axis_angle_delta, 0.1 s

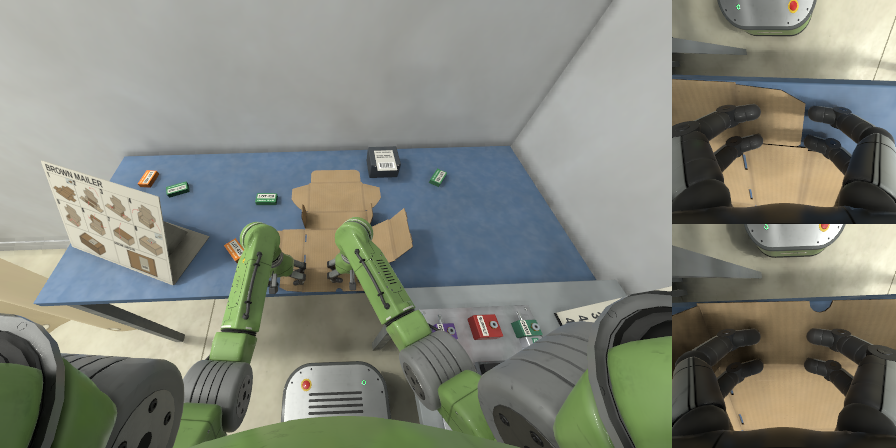R 418 -57 0, 1 0 -100, 0 100 0, 45, tips 19 -31 131, 18 30 130, -18 30 130, -18 -32 130. L 413 145 1, 0 -10 -100, 1 100 -10, 46, tips 18 31 131, 18 -31 131, -18 -31 131, -18 31 130. Base. Head -2 56. Camera 99 -2 775, 56 -2 -83, -3 -100 0

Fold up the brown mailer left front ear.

right position: -0.2 -0.1 -1.2; rotation: -0.39 0.88 -0.27 0.5; gripper: 4.7; thumb: 0.0 0.0 0.1; index: 0.0 0.1 0.3; middle: 0.0 0.2 0.2; ring: 0.0 0.1 0.2
left position: 0.1 -0.6 -0.2; rotation: -0.82 0.57 0.07 0.1; gripper: 4.7; thumb: 0.0 0.0 0.0; index: 0.0 0.0 0.0; middle: 0.0 0.0 0.0; ring: 0.0 0.0 0.1
base: 0.0 0.0 0.0
